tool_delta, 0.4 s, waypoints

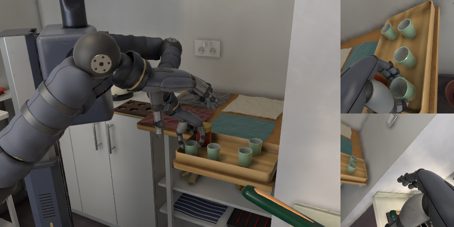R 18 248 598, 30 94 17, 82 -34 45, 96, tips 15 -12 123, 21 106 124, 4 106 125, -13 107 122, -28 104 102. L 55 512 980, 0 100 0, -99 0 -13, 36, tips 15 -20 124, 24 -71 126, 7 -69 125, -10 -40 58, -21 -40 53. Base. Camera 1421, -1 37 93, 100 3 0

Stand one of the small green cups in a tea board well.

R500500500500500501500 L499500489500500500485t501486498i499507498m499507498r500499499l500499498 B500500499
